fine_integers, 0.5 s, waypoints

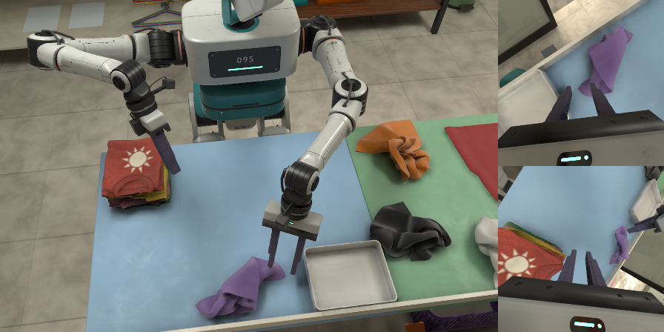R 430 -225 162, 37 25 -90, 80 40 44, 23. L 689 23 54, 34 -17 -93, -44 -90 1, 47. Base. Camera 1165 -114 1115, -60 7 -80, 13 99 -1
43029,-22541,16160,14996,24688,6139,2302,68853,2259,5351,29164,-6783,5689,4694,0,0,0

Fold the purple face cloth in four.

43025,-22550,16157,14997,24691,6147,2302,69328,2117,2614,29547,-5936,5752,4694,-11,-1,-3
